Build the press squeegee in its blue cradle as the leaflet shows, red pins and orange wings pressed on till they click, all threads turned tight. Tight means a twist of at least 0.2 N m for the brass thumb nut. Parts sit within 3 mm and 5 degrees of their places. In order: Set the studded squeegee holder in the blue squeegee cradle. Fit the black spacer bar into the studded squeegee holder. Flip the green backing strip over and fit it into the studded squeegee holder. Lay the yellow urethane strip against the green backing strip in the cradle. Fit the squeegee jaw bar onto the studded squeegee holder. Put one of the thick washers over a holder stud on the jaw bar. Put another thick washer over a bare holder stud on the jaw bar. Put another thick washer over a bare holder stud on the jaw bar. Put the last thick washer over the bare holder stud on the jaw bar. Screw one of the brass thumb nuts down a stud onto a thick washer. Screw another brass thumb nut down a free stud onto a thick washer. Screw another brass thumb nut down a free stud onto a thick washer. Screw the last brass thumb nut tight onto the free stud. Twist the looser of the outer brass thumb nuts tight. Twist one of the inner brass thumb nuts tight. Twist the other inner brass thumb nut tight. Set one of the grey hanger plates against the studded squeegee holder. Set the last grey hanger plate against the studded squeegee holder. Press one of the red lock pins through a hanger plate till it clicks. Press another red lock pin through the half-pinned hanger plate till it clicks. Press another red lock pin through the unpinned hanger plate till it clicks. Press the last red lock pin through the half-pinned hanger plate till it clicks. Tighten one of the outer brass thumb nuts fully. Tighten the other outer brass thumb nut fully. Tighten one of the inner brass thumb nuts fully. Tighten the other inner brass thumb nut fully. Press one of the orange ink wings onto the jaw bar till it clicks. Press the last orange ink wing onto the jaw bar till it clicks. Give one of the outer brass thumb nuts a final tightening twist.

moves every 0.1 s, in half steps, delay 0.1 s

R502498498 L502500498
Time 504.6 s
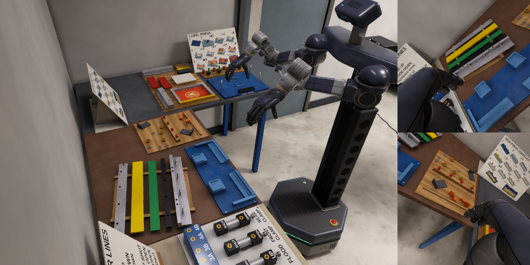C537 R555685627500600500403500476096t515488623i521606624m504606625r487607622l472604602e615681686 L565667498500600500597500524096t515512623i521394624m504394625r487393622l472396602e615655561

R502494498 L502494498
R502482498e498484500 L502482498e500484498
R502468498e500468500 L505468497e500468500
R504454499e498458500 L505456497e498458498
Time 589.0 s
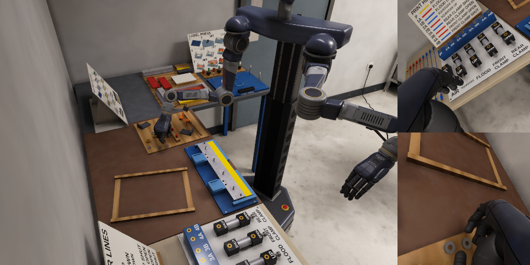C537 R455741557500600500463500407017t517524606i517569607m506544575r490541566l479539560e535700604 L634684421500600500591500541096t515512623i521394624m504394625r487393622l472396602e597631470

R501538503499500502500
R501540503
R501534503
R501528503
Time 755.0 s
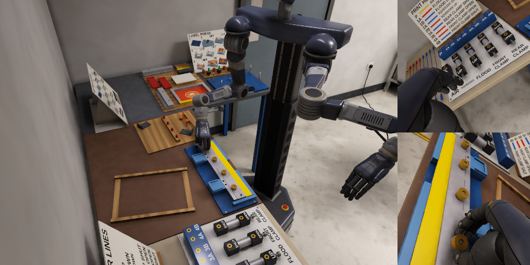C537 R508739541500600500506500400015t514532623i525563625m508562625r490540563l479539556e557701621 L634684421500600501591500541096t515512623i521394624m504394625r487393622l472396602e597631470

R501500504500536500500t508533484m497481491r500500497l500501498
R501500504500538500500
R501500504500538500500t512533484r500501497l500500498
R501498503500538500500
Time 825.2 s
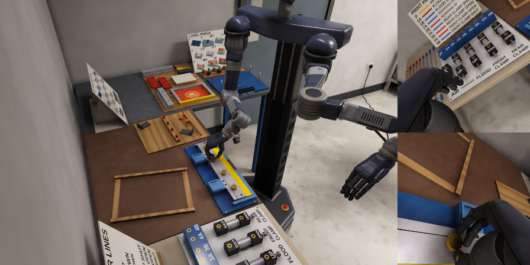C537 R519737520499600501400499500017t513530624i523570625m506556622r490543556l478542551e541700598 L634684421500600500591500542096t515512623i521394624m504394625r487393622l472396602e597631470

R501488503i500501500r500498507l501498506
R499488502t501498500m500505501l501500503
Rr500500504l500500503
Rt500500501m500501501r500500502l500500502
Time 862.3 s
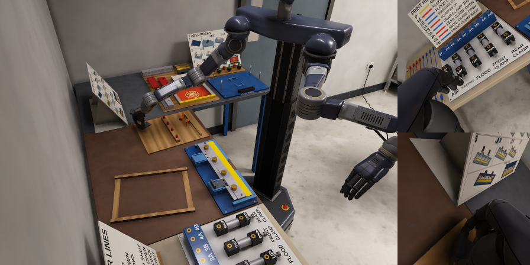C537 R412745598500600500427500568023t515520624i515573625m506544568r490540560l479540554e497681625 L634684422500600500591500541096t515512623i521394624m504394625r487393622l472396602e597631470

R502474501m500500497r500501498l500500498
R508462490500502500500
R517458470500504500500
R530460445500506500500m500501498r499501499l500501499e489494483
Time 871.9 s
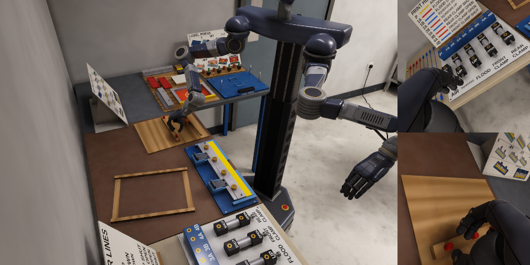C537 R469734571500600500407501537013t516536622i523565624m506565623r490541565l478539559e481655633 L634684422500600500591500542096t515512623i521394624m504394625r487393622l472396602e597631470

Rt499489503i500503501m500503502r500500501l500500501
Rt500505500i500498500m500497500r500500499l500500499
R501500503t498485505i501506503m501506503r500500501l500500501
R502512501r500500501
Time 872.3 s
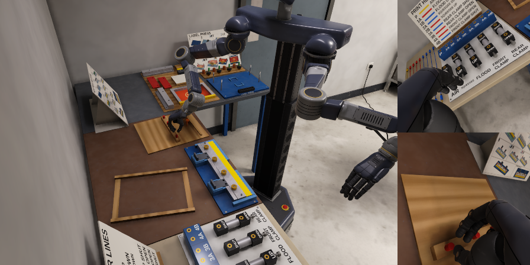C537 R469734571500600500407500537009t516538622i523562624m506562624r490540565l479539559e481655633 L634684421500600500591500541096t515512623i521394624m504394625r487393622l472396602e597631470

R503522499502502501500t499490502
R503524499i500501500
R503522499
R502520501
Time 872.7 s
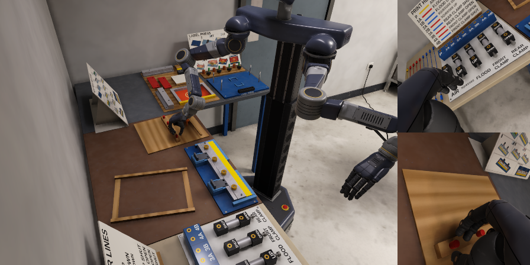C537 R469738570500600501407500538022t515528624i523565626m507565625r490540566l479539559e482658631 L634684421500600500591500541096t515512623i521394624m504394625r487393622l472396602e597631470

R501518503
R501510503
R501502503
hold
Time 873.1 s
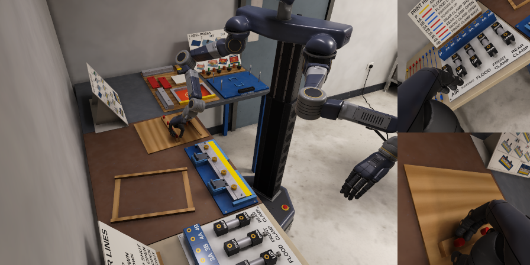C537 R469742570500600501407500538022t515528624i523565626m507565625r490540566l479539559e483660630 L634684422500600500591500541096t515512623i521394624m504394625r487393622l472396602e597631470

Rt500505500i500495500m500496500
Rm500495500
Rt500505500i500494500m500495500
Rt500504500i500494500m500495500
Rt500504500i500494500m500495500
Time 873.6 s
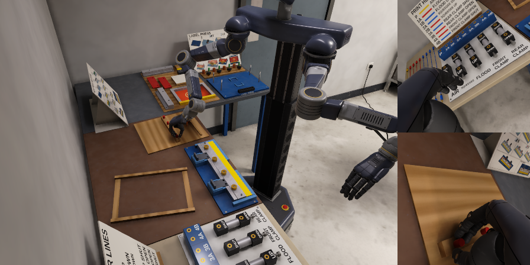C537 R469742570500600501407500538013t515533624i523561626m507561625r490540566l479539559e483660630 L634684421500600500591500541096t515512623i521394624m504394625r487393622l472396602e597631470

Rt500504500i500494500m500495500
Rt500502500i500499499m500495500
Rt501504499i499496499m499498499
Rt501511496i499494497m499496497r500500498l500500498
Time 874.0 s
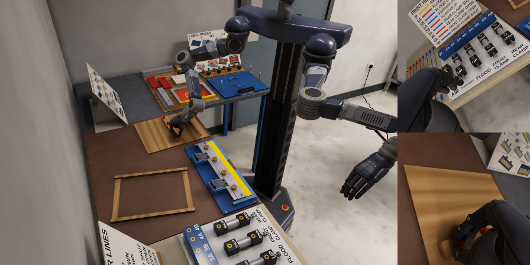C537 R469741570500600501407500538007t515535625i524557626m507556626r490540566l479539559e483660631 L634684422500600500591500541096t515512623i521394624m504394625r487393622l472396602e597631470

Rt501513496i498492498m499496497r500500497l501500497
Rt501511496i498492497
Rt502511496i498491497m500495498r500500497l501501497
Rr500500497
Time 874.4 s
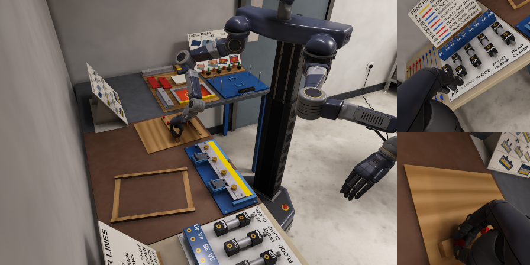C537 R469742570500600501407500538004t514537624i524557626m506556625r490540563l479539557e483660630 L634684421500600500591500541096t515512623i521394624m504394625r487393622l472396602e597631470

Rl500500498
Rr500500497l500500498
hold
Rr500501497l500501498
R502500501
R503500499
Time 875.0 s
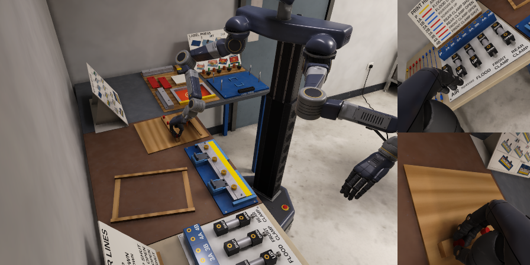C537 R469742570500600501407500538004t515537624i524556626m506555625r490540559l479540553e483660631 L634684422500600500591500541096t515512623i521394624m504394625r487393622l472396602e597631470

Ri498491497r499501499l500501499e496496492
hold
Rt502513496i497489496m500494498r500501499l500501499
Rt502515495m500493497r500501499
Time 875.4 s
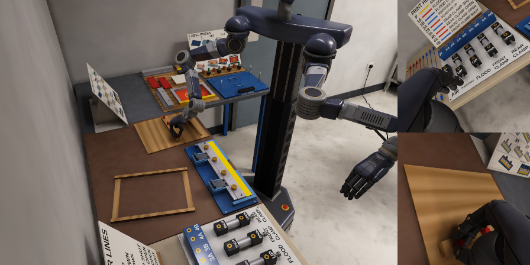C537 R469742570500600501407500538004t515537624i525556626m506556625r490542557l478541552e482659630 L633684422500600500591500541096t515512623i521394624m504394625r487393622l472396602e597631470

R502490501i497488496
R503472499i497488495r500501499
R507462492500496500500
R516462478500490500500
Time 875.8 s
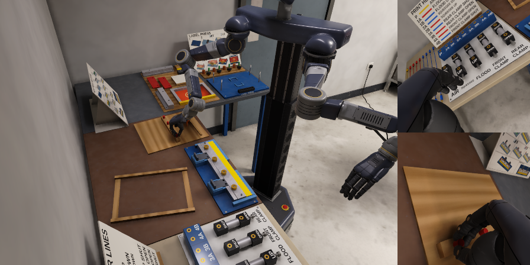C537 R469739570500600501407500538003t515537624i524556626m506556625r490543556l478542551e482658630 L633684422500600500591500541096t515512623i521394624m504394625r487393622l472396602e597631470

R531466456500482500500e486490467
R547472434500472500500t502511497i498491497m499496498e485494446
R557478416498464499500e489500430
R565480406498460499500e491500418
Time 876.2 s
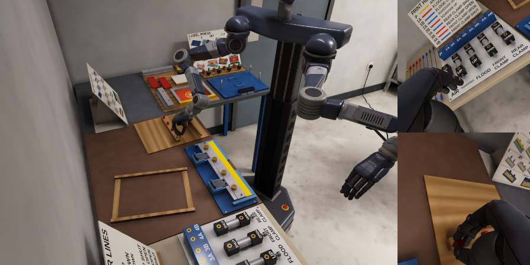C537 R476732560500600501403500525004t514537624i524556626m506555625r490543556l478542551e479656624 L634684422500600500591500542096t515512623i521394624m504394625r487393622l472396602e597631470

R567482401500458500500m500496498e496502409
R568486399500458500500e503502408
R570488400498458499500e509500410
R569488401498456499500t503512496e514496414
